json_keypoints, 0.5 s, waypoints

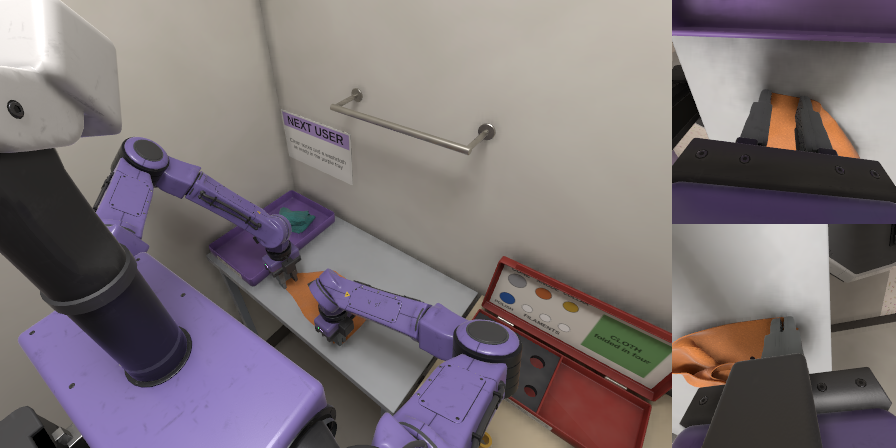R 372 36 816, 2 -1 -100, -99 12 -2, 3. L 439 276 814, 2 -1 -100, 97 -24 2, 30. Base. Camera 34 -278 1638, 56 48 -68, 60 -80 -7
{"right": {"points": [369.2, 37.0, 935.6, 383.0, 34.7, 815.9, 360.6, 37.5, 815.3]}, "left": {"points": [436.7, 276.7, 934.0, 463.2, 270.0, 814.5, 415.0, 281.7, 813.5]}, "base": [0.0, 0.0, 0.000]}

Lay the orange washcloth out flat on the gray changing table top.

{"right": {"points": [369.5, 37.1, 935.4, 384.3, 34.7, 815.6, 359.6, 37.8, 815.1]}, "left": {"points": [431.8, 278.3, 928.6, 448.8, 274.1, 809.0, 420.1, 280.8, 808.3]}, "base": [0.2, 0.0, 0.000]}
